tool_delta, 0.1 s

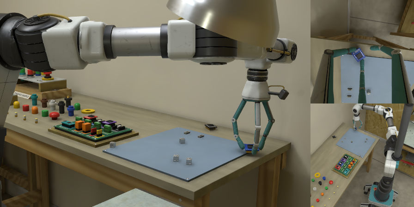R 299 394 1181, -1 100 -3, -90 -2 -43, 50, tips 0 -29 200, 31 18 199, -25 14 200. Base. Camera 418, 0 22 98, 100 -2 0

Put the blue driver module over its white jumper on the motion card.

R500500490500500500485t500507499i500501500m506492498 B500500500
